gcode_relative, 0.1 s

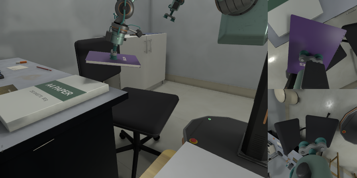R 457 15 951, 36 24 -90, -75 -50 -43, 40. L 427 523 803, 26 19 -95, 75 -66 7, 0. Camera -80 968 926, 62 -69 -37, -76 -65 -3

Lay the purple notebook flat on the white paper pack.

T2 G91 G1 X-1.4 Y22.7 Z5.2 A-0.6 B-0.2 C4.1 S0.0
